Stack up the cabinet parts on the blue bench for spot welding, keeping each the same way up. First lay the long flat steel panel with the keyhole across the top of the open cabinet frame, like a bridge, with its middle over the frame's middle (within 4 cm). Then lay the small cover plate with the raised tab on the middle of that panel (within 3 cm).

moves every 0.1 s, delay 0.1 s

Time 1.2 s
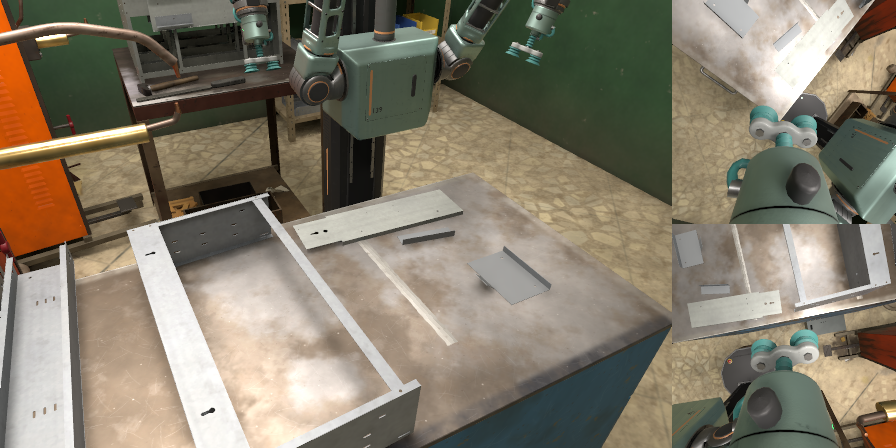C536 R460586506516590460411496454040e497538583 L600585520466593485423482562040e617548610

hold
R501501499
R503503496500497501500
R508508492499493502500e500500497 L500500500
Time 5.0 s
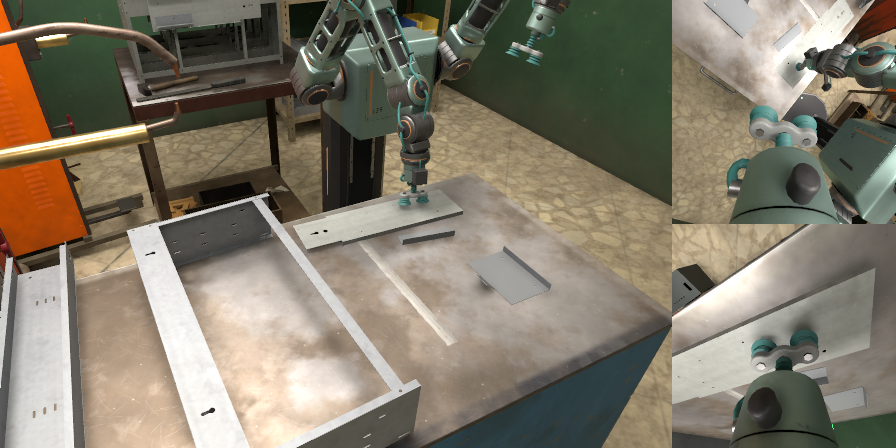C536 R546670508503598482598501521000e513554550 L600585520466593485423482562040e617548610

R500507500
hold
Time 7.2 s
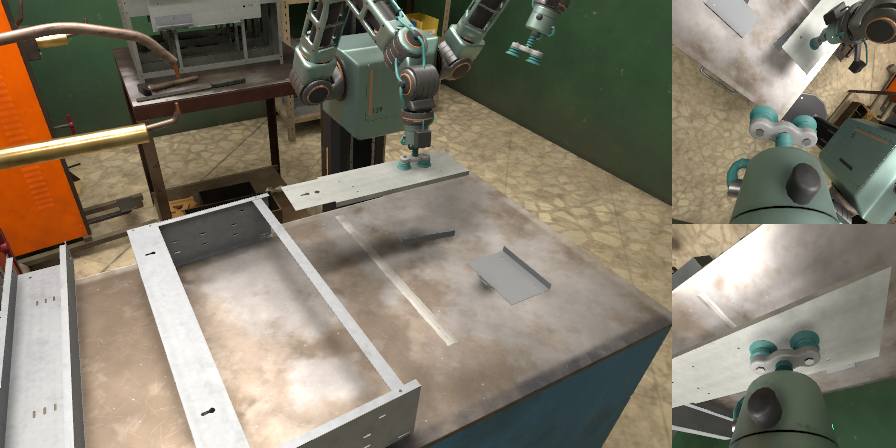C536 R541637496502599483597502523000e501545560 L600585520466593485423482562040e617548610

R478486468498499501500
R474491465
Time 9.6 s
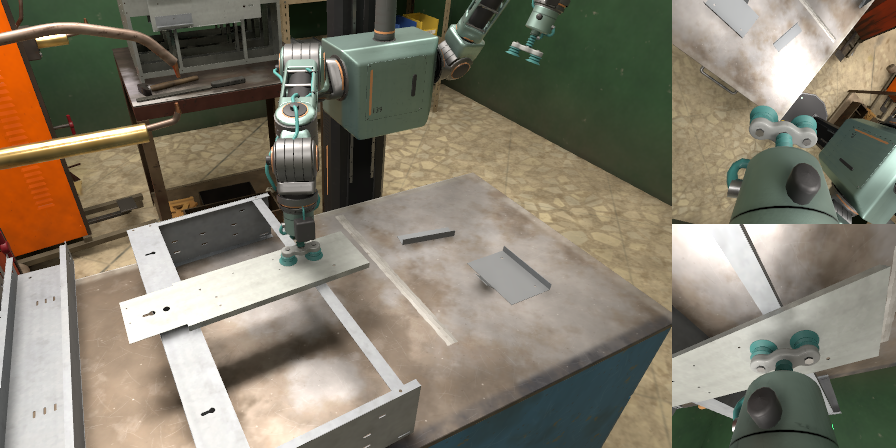C536 R482644422503598483595503531000e480588513 L600585521466593485423482562040e617548610

hold
R500504499500500499530
R500503499
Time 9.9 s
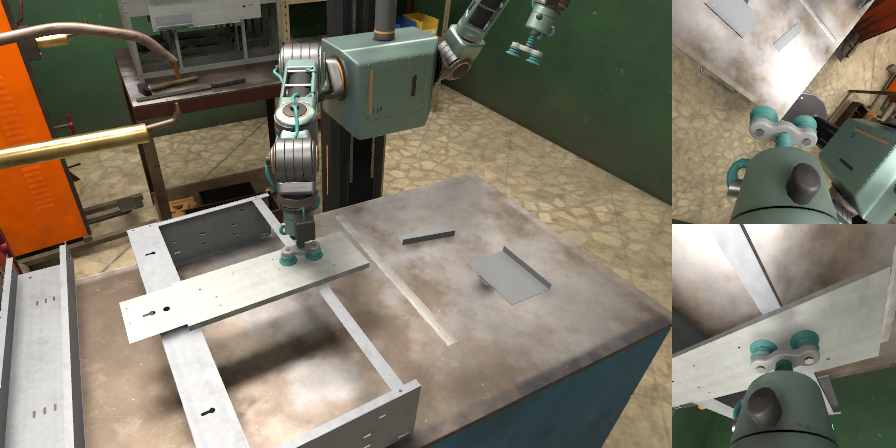C536 R482644422503598483595503531000e480588513 L600585521466593485423482562040e617548610

R500502499
R500499499
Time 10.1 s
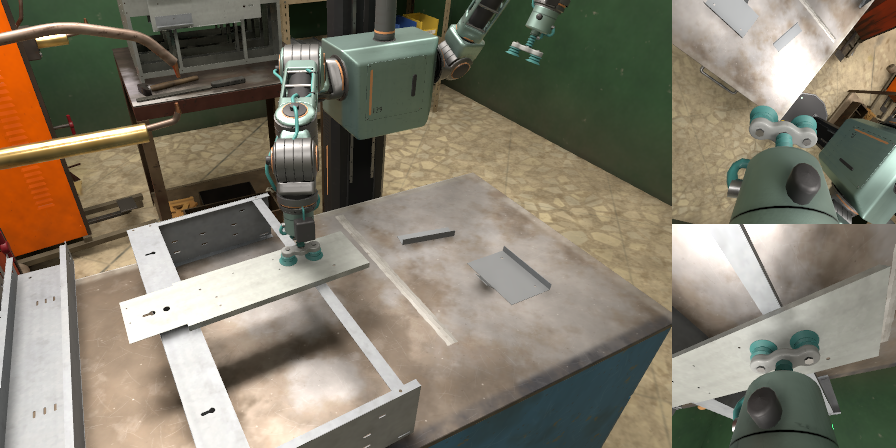C536 R482644422503598483595503531040e480588513 L600585521466593485424482562040e617548610

R504491502
R509483504
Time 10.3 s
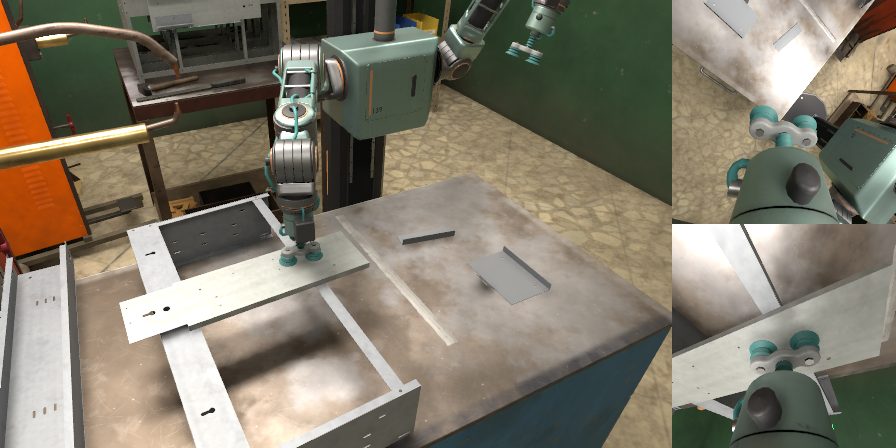C536 R482644422503598483595502531040e480588513 L600585520466593485423482562040e617548610

R515480507498501500500
R521480509495501500500
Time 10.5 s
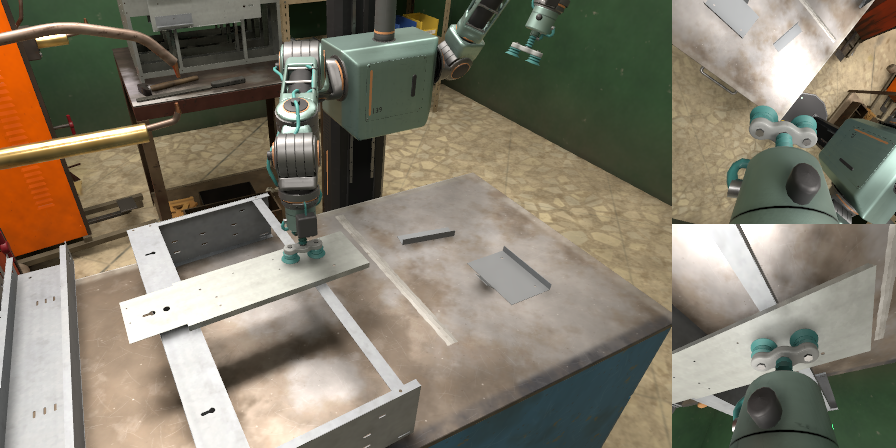C536 R484641423504598483595502531040e481586514 L600585520466593485423482562040e617548610

R526484511493501500500
R531488512492502499500
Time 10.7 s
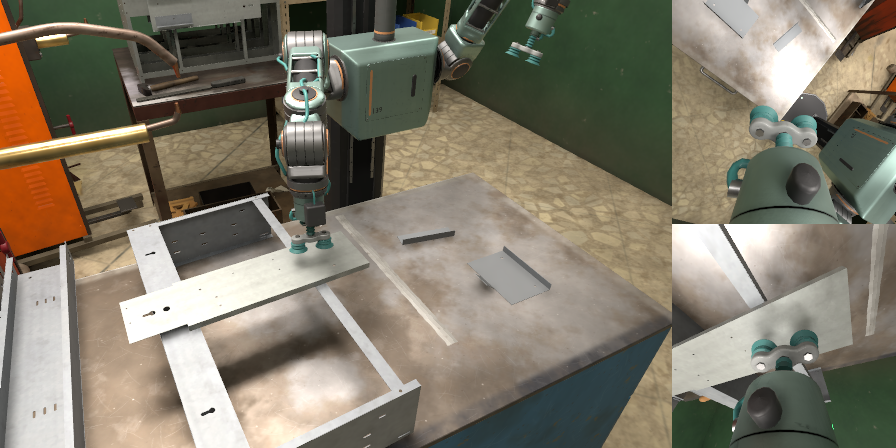C536 R488637425503598479595503530040e483580517 L600585520466593485423482562040e617548610

R536493513490502497500
R541498514489502496500
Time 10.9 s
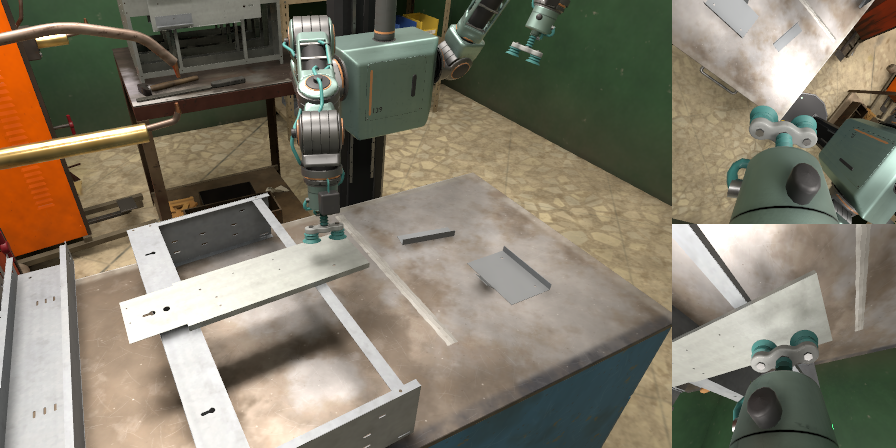C536 R494634427503596473596505529040e486574521 L600585520466593485423482562040e617548610

R546503516489503495500
R550507517491503494500
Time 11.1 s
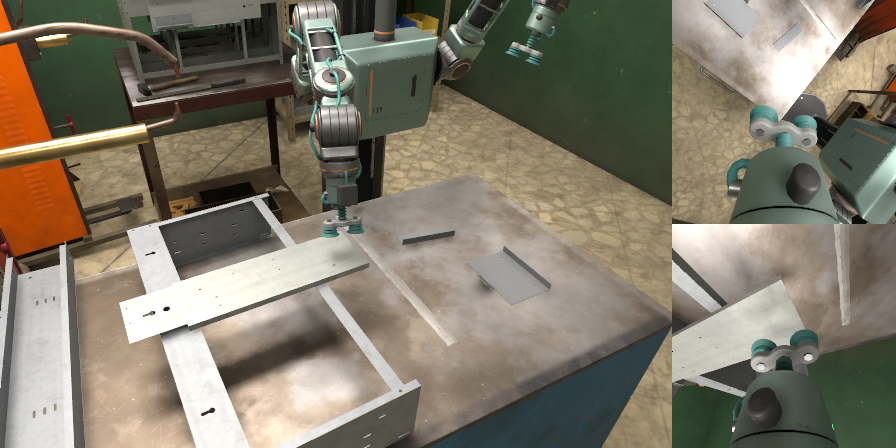C536 R503634430506594465596504527040e489568526 L600585520466593485424482562040e617548610

R552511518494502493500
R552513518498502493500
